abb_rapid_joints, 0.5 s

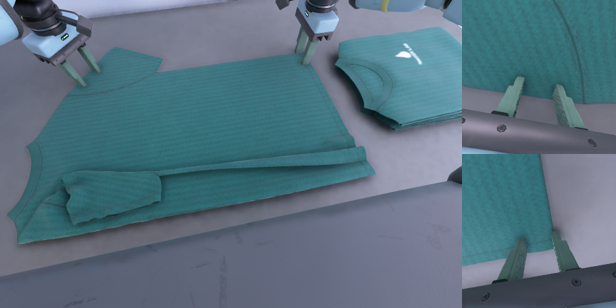R joints 130 33 -103 60 98 -82 -64, 668 -305 764, 0 0 -100, 100 1 0, 37. L joints 127 22 -100 43 97 -84 -103, 705 265 764, 1 1 -100, -82 57 0, 44. Torso joints 260. Base. Head -12 63. Camera 218 -13 1140, 44 -9 -89, -20 -98 0
T_ROB_R: MoveAbsJ [129.7,33.5,-102.8,60.4,97.9,-82.4,-64.4], vmax, fine, tool0;
T_ROB_R: g_MoveTo 37.4;
T_ROB_L: MoveAbsJ [127.1,21.5,-100.0,43.2,97.3,-84.2,-103.4], vmax, fine, tool0;
T_ROB_L: g_MoveTo 44.0;
Set_torso [260.3];
Set_base [0.0,0.0,0.0];
Set_head [-11.6,63.0];

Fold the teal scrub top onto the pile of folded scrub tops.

T_ROB_R: MoveAbsJ [129.5,34.3,-102.9,61.9,97.6,-81.9,-63.7], vmax, fine, tool0;
T_ROB_R: g_MoveTo 23.7;
T_ROB_L: MoveAbsJ [126.9,22.5,-100.0,44.6,97.2,-84.3,-102.9], vmax, fine, tool0;
T_ROB_L: g_MoveTo 26.5;
Set_base [-0.2,0.2,0.0];
